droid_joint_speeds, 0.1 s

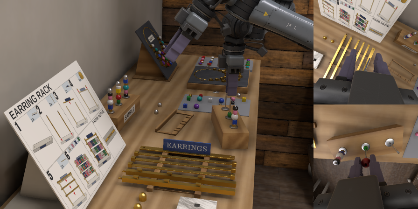R joints 3 2 -65 98 26 -98 32, 248 78 152, 0 0 -100, 13 -99 0, 19. L joints -14 0 4 134 13 -85 -8, 431 302 327, 57 8 -82, 14 -99 1, 40. Torso joints 700. Base. Camera 364 1515 655, 8 -93 -36, -100 -9 1

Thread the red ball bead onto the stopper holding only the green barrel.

[-0.05, -0.03, 0.04, -0.12, -0.01, 0.13, -0.03, 0.85, 0.00, 0.00, 0.00, 0.00, 0.00, 0.00, 0.00, 0.57, 0.000, 0.000, 0.000, 0.00]
